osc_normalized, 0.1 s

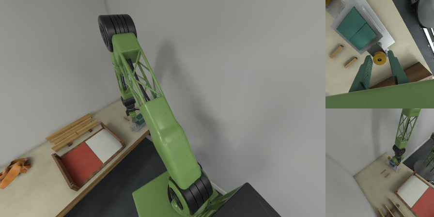R 719 50 106, 0 0 -100, -100 4 0, 38. Camera 12 154 882, 63 -36 -69, -50 -87 0

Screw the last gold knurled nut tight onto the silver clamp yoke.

[0.000, 0.000, 0.000, 0.000, 0.000, 0.252, 0.27]
